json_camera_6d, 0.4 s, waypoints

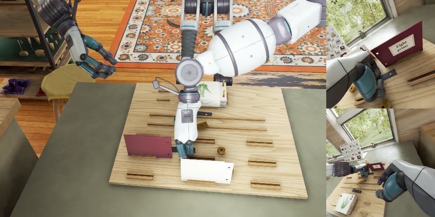R -175 -145 986, 81 40 43, -10 82 -57, 16, tips 21 40 153, 30 76 155, 6 76 154. L 65 135 945, 5 71 70, -1 -70 71, 5, tips 24 -39 133, 27 -75 135, 9 -54 85. Base. Camera 772, -5 -71 -70
{"right": {"position": [-0.175, -0.145, 0.986], "rotation": [0.582, -0.415, -0.700, -0.105, 0.815, -0.570], "gripper": 0.016, "thumb": [0.021, 0.040, 0.153], "index": [0.030, 0.076, 0.155], "middle": [0.006, 0.076, 0.154]}, "left": {"position": [0.065, 0.135, 0.945], "rotation": [-0.999, 0.043, 0.031, -0.008, -0.699, 0.715], "gripper": 0.005, "thumb": [0.024, -0.039, 0.133], "index": [0.027, -0.075, 0.135], "middle": [0.009, -0.054, 0.085]}, "base": [0.000, 0.000, 0.000]}

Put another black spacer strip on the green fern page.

{"right": {"position": [-0.174, -0.145, 0.986], "rotation": [0.582, -0.415, -0.700, -0.105, 0.815, -0.570], "gripper": 0.016, "thumb": [0.021, 0.039, 0.153], "index": [0.030, 0.077, 0.155], "middle": [0.006, 0.077, 0.154]}, "left": {"position": [0.065, 0.127, 0.939], "rotation": [-0.999, 0.043, 0.031, -0.008, -0.700, 0.714], "gripper": 0.000, "thumb": [0.025, -0.047, 0.130], "index": [0.028, -0.067, 0.132], "middle": [0.009, -0.054, 0.080]}, "base": [0.000, 0.000, 0.000]}
